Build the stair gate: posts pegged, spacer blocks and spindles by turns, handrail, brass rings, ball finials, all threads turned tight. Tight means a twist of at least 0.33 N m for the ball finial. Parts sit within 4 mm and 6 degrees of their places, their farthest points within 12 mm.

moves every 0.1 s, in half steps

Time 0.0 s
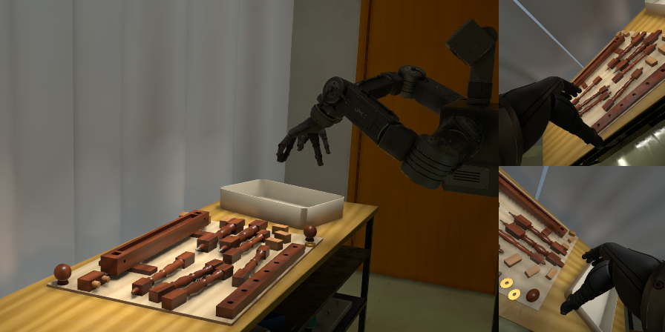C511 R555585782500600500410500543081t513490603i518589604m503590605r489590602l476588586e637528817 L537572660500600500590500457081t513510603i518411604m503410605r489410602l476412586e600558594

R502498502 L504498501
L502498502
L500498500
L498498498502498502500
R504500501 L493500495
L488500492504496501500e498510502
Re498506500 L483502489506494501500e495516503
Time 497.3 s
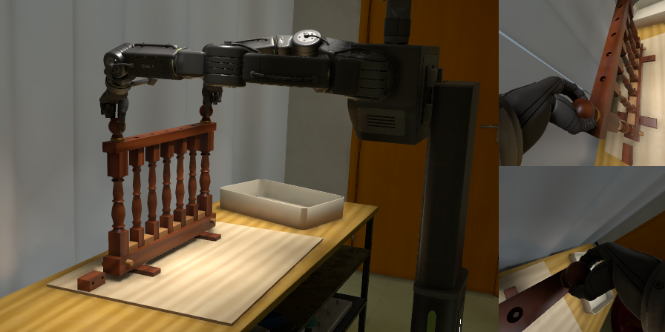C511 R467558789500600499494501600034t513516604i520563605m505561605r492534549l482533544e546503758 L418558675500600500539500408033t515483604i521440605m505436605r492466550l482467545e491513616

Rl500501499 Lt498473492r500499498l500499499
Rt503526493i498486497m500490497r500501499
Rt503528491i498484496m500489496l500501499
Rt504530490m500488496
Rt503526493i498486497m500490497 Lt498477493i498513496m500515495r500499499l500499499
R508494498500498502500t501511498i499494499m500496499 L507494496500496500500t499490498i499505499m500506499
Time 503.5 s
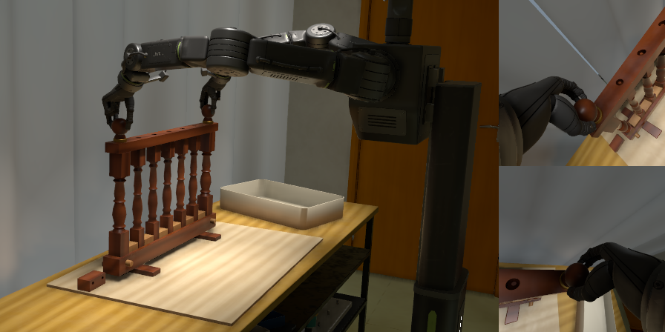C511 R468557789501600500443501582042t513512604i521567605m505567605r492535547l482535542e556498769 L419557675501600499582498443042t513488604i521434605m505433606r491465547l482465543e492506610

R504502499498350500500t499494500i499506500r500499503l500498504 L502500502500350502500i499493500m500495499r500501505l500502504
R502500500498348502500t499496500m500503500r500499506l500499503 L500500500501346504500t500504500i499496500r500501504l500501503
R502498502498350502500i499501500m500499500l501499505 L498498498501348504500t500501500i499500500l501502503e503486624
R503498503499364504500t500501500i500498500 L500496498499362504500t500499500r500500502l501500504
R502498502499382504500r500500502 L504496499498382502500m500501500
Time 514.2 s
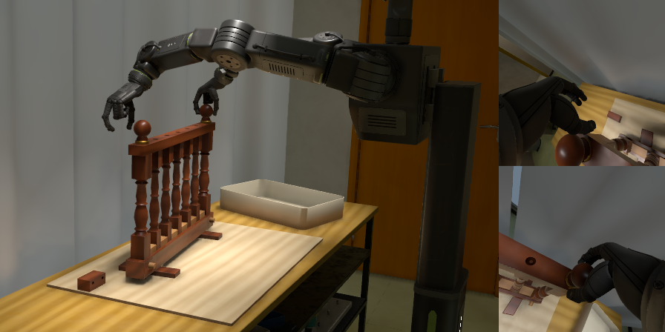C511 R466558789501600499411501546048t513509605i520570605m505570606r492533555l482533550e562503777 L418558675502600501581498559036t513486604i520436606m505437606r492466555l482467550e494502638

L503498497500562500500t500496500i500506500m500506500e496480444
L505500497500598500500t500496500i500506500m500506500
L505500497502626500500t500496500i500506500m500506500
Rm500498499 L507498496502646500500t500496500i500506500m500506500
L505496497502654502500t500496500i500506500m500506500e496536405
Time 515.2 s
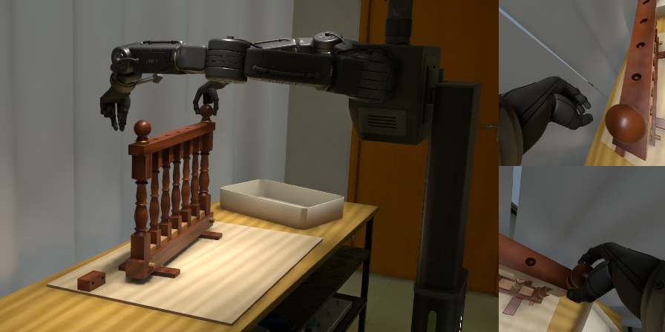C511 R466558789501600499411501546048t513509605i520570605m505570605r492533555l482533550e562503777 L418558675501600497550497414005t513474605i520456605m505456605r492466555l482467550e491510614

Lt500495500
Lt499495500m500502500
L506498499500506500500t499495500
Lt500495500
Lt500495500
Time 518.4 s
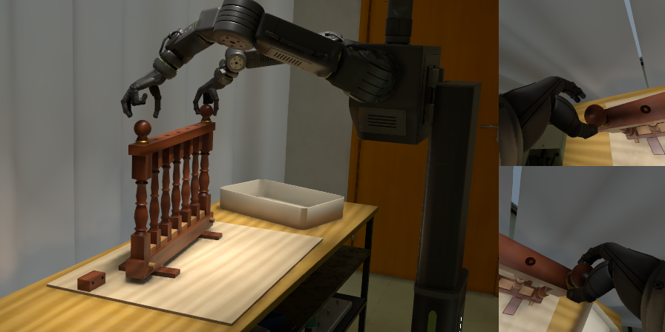C511 R466558789501600499411501546048t513509605i520570605m506570605r492533555l482533550e562503776 L434548671499600500599501511052t513493604i520429606m505428605r492466555l482467550e497490608

L505498497500494500500
hold
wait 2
L504500499
hold
R504496501500498502500t500498500i500501500m499500500 L504506499500496500500t500499500m500501500
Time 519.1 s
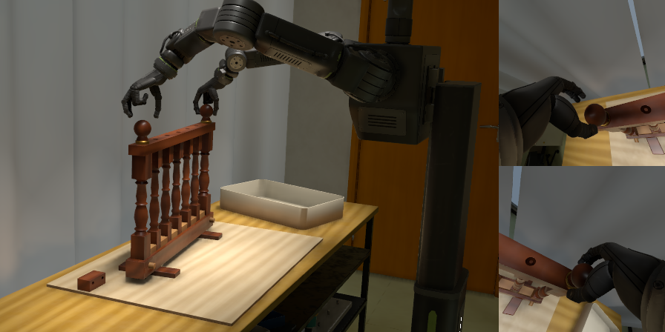C511 R466558789501600499411501546048t513509605i520570605m506570605r492533555l482533550e562503776 L434548671499600500599501512052t513493604i520429606m505428605r492466555l482467550e496490608

R502494508503494503500 L503518497502488498500e496504519
R501492512503486503500 L502530498502482498500
R500494510500478502500 L502534500500480498500
R503496505500470502500 L502536500500480500500
R504498501500466500500m501501500 L502536500500480500500
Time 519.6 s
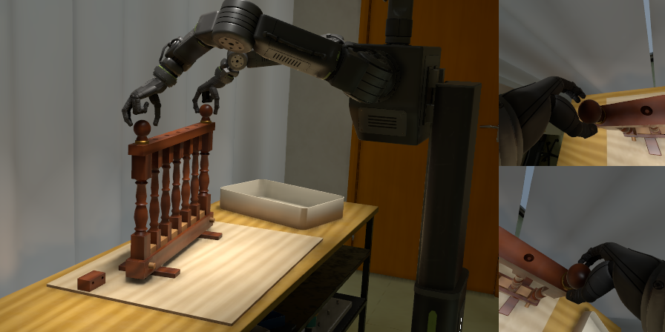C511 R466557791500600500406500534050t512507605i520571605m505570605r492533555l482533550e563505777 L434554671500600500597500524051t512492604i520429606m505429605r492466555l482467550e496491612

R504498499500466500500 L504530499500484500500
R503498497500466500500
R503500497500466500500
R503498497500464502500e489516496
R504498499500470502500
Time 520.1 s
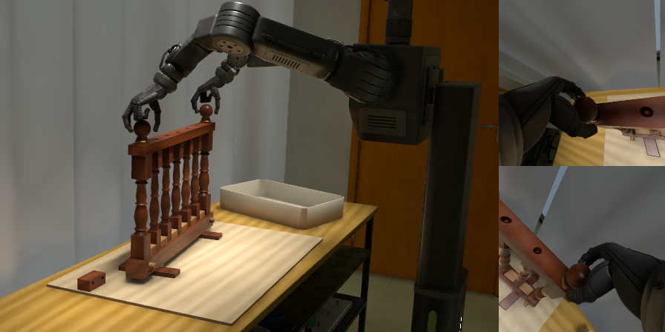C511 R466557790500600500401500511051t512507605i520571605m506571605r492533555l482533550e564508778 L434557671501600500596499529051t513492604i520429606m505429605r492466555l482467550e495493614

hold
hold
hold
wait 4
L500500498
hold
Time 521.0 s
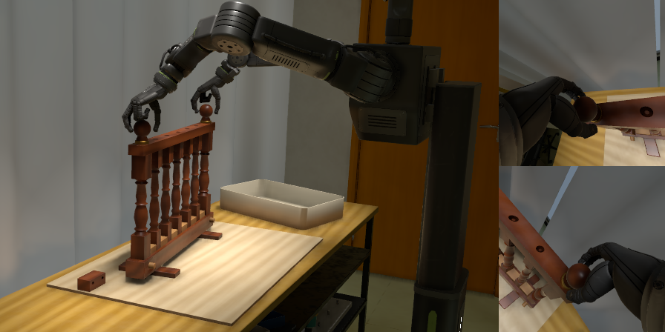C511 R466557791499600500400499505051t512507605i520571605m506571605r492533555l482533550e564509778 L434557671501600500596499529051t512492604i520429606m505429605r492466555l482467550e495493614

hold
hold
hold
Rt500505500i500495500m500495500 L502500500t500494500i500504499m500505500
R503498497 L500500500
Rt500505500i500495500m500495500 Li500505500m500505500
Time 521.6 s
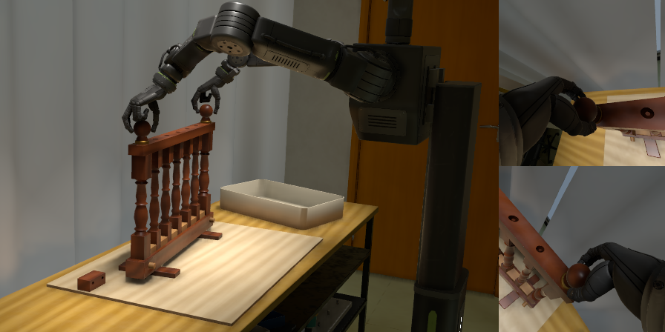C511 R466557791499600500400499505044t513511605i520567605m506567605r492533555l482533550e564509778 L434558671501600500596499529043t513488604i520432605m505433605r492466555l482467550e495493614

Rt500504500i500499500m500495500 Lt500496500i500505500m500505500
Rt500504500i500501500m499500500 Lt500501500i500505500m500505500
R503498497i500497500m500498500 Li500505500m500505500
Rt501517497i499491499m500492498r500501498l500500498 Lt501499500i499500500m500501500
Rt502528492i499485497m500485495r500500497l501500498 Lt501485498i499504499m500505498r500500499l500500499
Rt503532490i498484497m499484495 Lt502472494i499510498m500510496r500500497l500500498
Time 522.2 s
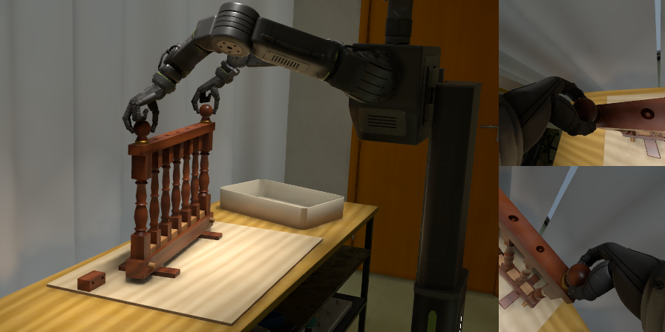C511 R466558791499600500400499505037t512515604i520564605m505565605r492534553l482533549e563509778 L434558671501600500596499529038t512487604i520436605m505436605r492466555l482467550e495493614

Rt504533489i498483496m499482494r500500498l501500498 Lt503466490i499515497m500515495l501500498
R503494497500500500500i498483496r500500498 Lt503469491i499515497l501500498
Rr500500498l500500498 Lt503468489i498517496m499518494r500500498l501499498
Rr500500498l500500498 Lr500500498
R505496497500500500500 Lr500500498l500500498
Rm500483495r500500498l500500498 Lr500500498l500500498
hold
L505494495r500500498l500500498
Rr499501499l500501499
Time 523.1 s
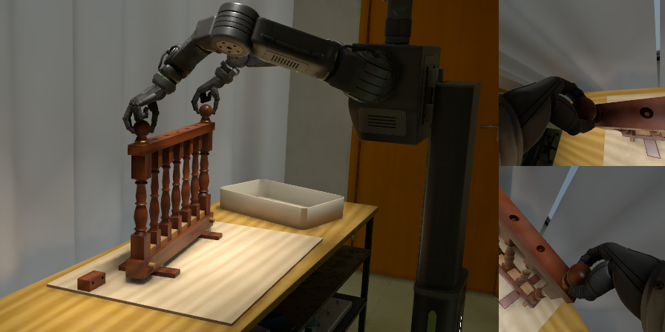C511 R466558791500600500400500505036t512516604i520564605m505565605r492534549l482533544e563509778 L434558671501600500596499529035t512484604i520437605m504437605r492466549l482467544e495493614

hold
Li498517496r499499499l500499499
hold
Rr500501499l500501499
hold
L503492497r500499499l500499500
hold
L502490498
R505494497500502500500 L500490498
L496488499500502500500
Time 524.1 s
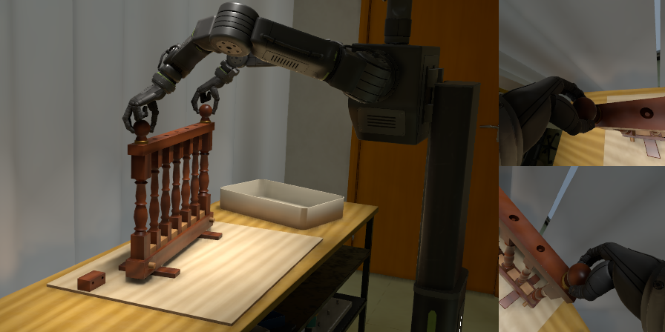C511 R466558791500600500400500505036t512516604i520564605m505565605r491535547l482535543e563509778 L433558672501600500596499529035t512485604i520438605m504437605r491465547l482465543e495493614

R507496496500504500500 L490490500500504502500
R509496496500506500500 L482490502500506502500
R511496495500508500500 L478490503500506502500
R511496495500510500500 L473490506500508500500
R509496496500510500500 L471490508500508500500
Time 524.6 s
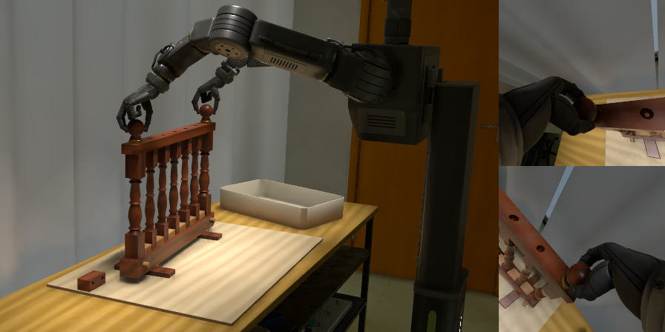C511 R466558790500600500400500509036t512516604i520564605m505565605r491535547l482535543e564508779 L429558672501600500597499525035t512485604i520438605m504437605r491465547l482465543e494495616

R510496498500510502500 L471490508500510500500
R512496497500510502500 L473490508500508502500
R512494497500508500500 L475490509500508502500
R512494497500508500500 L477492509500508502500
R510494498500506500500 L483492508
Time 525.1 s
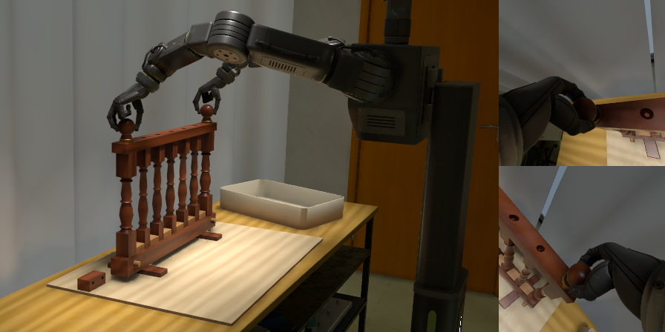C511 R467558790500600500401500515036t513516604i520564605m505565605r491535547l482535543e565507780 L422558675501600500598499519035t512485604i520438605m504437605r491465547l482465543e493497619

R510496498500506500500 L487492505500506502500
L493492504
L498494500
hold
L508496498m501516495r500499500
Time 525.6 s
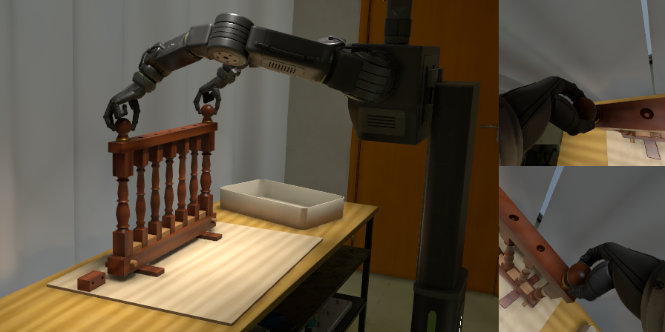C511 R467558790500600500401500517036t513516604i520564605m505565605r491535547l482535543e566506780 L420558675500600500599500517035t512485604i520438605m504438605r491465547l482465543e493498621

L508496498500498500500e501498512
hold
hold
hold
hold
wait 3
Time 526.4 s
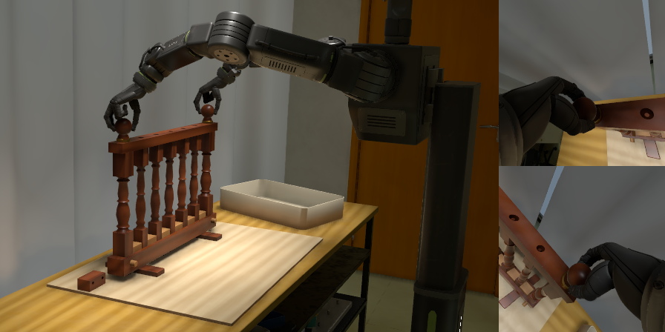C511 R467558790500600500401500517036t513516604i520564605m505565605r491535547l482535543e566506780 L421558675501600500598499518035t512485604i520438605m506437605r492464547l482465543e493498621

L506494501
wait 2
R506494499t505539483i497478494m499478492r500501499 L508494500t505461484i498521494m499521492
R508494498t505541482i497477494 L510494500t505459482m499522491
Rm500477492 Lt505459482i497522493
R508494498500502502500 L508494498500502500500
R506494499500512502500 L508494498500514500500
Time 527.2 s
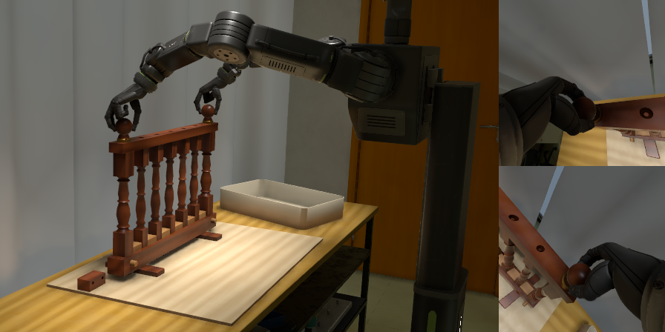C511 R468558790500600500402500517036t513516604i520564605m506564605r492536547l482535543e566506780 L421558675500600500599500517034t512484604i520438605m505437605r492464547l482465543e493497621

R506494499500524502500 L506492499500526500500
R506494499500536500500 L506492499500534500500
R506494499500540500500 L506494499500538500500
R506494501500542500500 L506494501500540500500
R506494501500542500500t510542481m497477491 L507494503500542502500
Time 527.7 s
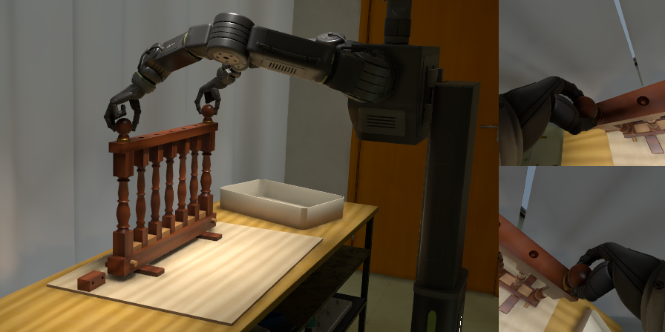C511 R467558789500600500408500540035t507516604i521562605m508565605r492536547l482535543e566503779 L421558675501600500600499494033t519484604i518437605m504439605r492464547l482465543e493498616

R507494503500542500500e477484478 L507492503500544502500t498459482i499523493
R507494503500540500500 L509492502500542500500
R507492503500530500500t515541481 L509492502502530500500t493460483
L509492502502518500500
Rt517541481 Lt492461483
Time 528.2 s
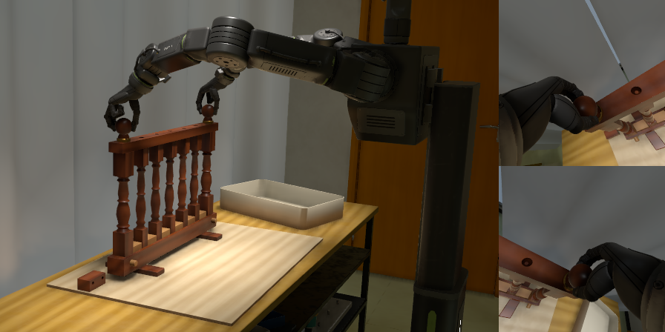C511 R467558789500600499418500557034t505517604i521562605m506565606r492536547l482535543e563501777 L421558675500600500597500474032t520483604i519437605m504439605r492464547l482465543e493500611

Lt491460482
hold
R508492500t517542480i496479493m498477490 Lt490460482
hold
R508492500502508502500
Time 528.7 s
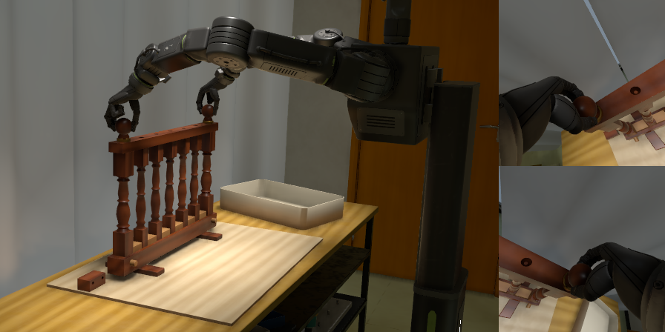C511 R468558790500600500418500557034t509516604i520562605m504564605r492536547l482535543e563501777 L421558675500600500597500474032t518483604i519437605m504439605r492464547l482465543e493500611

R506492501502516502500 Lt490461482
R506492501500522500500
R506492499500526500500
R508492498500524500500t515542480i497478493m500478491
hold
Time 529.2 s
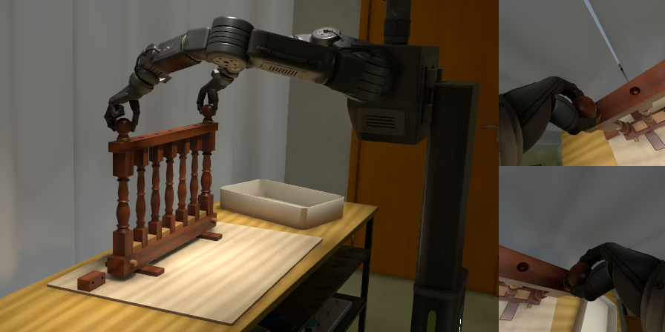C511 R467558790500600500426500567034t511517604i521562605m504563605r492536547l482535543e562500775 L421558675500600500597500474032t515483604i519437605m504438605r492464547l482465543e493500611

hold
L508490498500504500500
hold
hold
L508496498500500500500
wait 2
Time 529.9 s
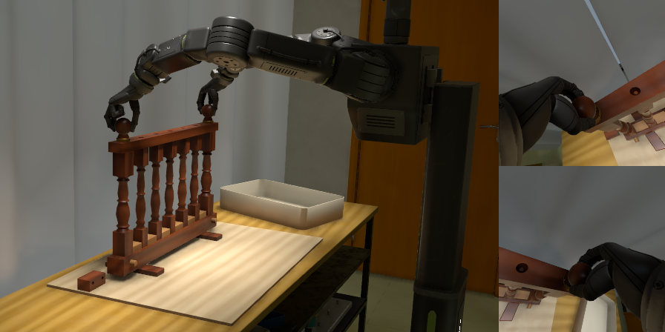C511 R468558790500600500427500568033t512517604i521562605m504563605r492536547l482535543e562500775 L421558675500600500597500475032t514483604i519437605m504438605r492464547l482465543e493500611

hold
R506492499500502500500t509527492i497486497m500486496 L508492498t497475493i500514497m501513496
R506492499500500500500t502505500i499498500m500498500 L507490496500502498500t499496500i500502500m500503500
Rt500499500i500501500m500501500 Lt500501500i500499500m500499500
R506492499500500500500t501499500i500501500m500501500 Lt500501500i499498500m500499500
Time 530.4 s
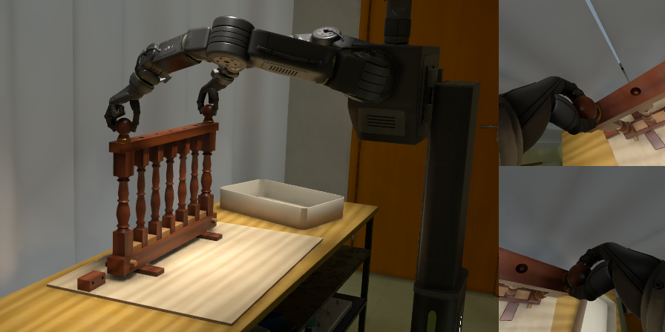C511 R468558790500600500426500567039t511513605i521564605m504565606r492536547l482535543e562500775 L421558675500600500597499475037t515486605i520435606m504437606r492464547l482465543e493500611

Rt501500499i500502499m500502499 Lt499500499m500498499
Rt501500499i500502499m500502499 Lt499501499i499498499m500498499
Rt501494499i499507500m500507499r500499502l500499502 Lt499507499i500494499m500494499r500501502l500501502
Rt501490500i499512500m500512500r500499503l500499503 Lt499511500i500489500m501489500r500502503
Rt501491500i499509500m501509500r500498506l501498504 Lt499509500i500490500m502489499r500502505l501502504
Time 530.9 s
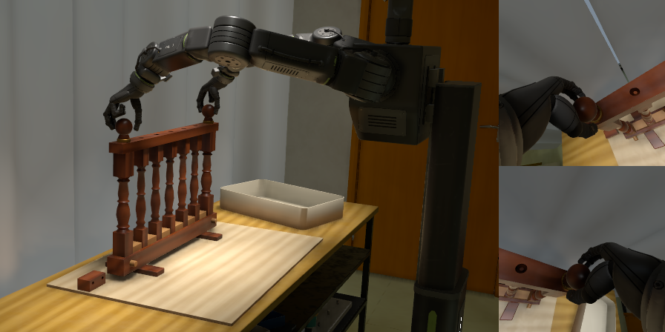C511 R468557790500600500426500567056t512506604i520574605m504575605r492535549l482534545e561500775 L422557675501600500597499475055t513494604i520426605m504427605r492465549l482466545e493500612

Rt500497500i499503500m501503500r500500504l501499504 Lt499503501i500497500m501496500r500501503l500501503
Rt500501500i500498500m501497500r500500502l500500503 Li500503500m501502500r500500502l500500503
Rr500500502l500500502 Lr500500502l500500502
R502500500i500498500 L502500500t500499500
Rl500500501 L502500500r500500502
Rr500500502l500500501 Lr500500502l500500501
L502500500
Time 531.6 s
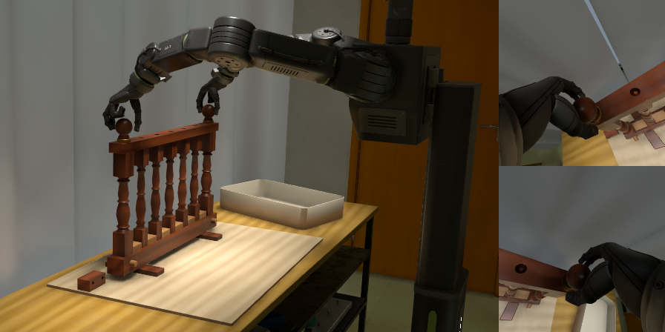C511 R468557790500600500426500567056t512505604i520573605m505573605r492534554l482533549e561500775 L421558675501600500597499475055t513495604i520427605m505427605r492466554l482467549e493500612

R504498499
Lr500500501
hold
R504490499500498500500t500497500i500504500m500504500 L504490499t500504500i500496500m500496500l501501501
R504474499500496500500 L504474499500502502500
R504456499500492500500m500503500 L504456499
R504440499500488500500 L504440499500504502500
